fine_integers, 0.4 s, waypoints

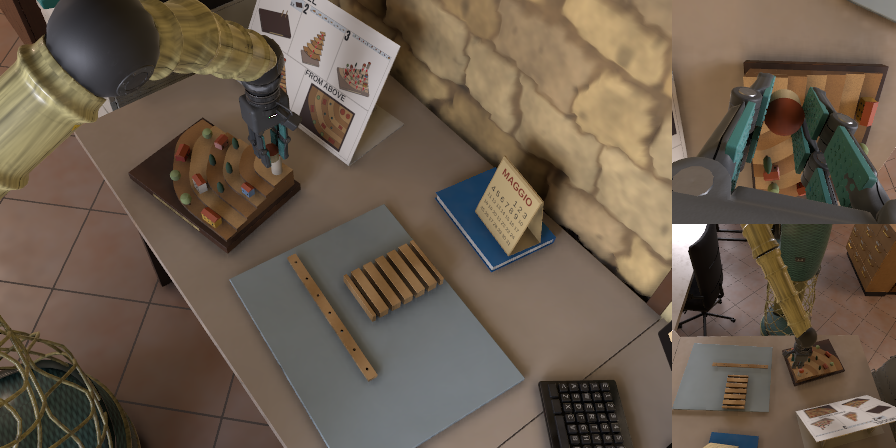R 794 -13 184, 1 -1 -100, -100 -6 -1, 28. Base. Camera 427 -887 1217, 30 51 -81, 86 -52 0
79391,-1255,18383,-22830,21567,-174,2783,0,0,0

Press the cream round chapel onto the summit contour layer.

80755,5453,17561,-24794,19300,-145,0,-1,0,-5
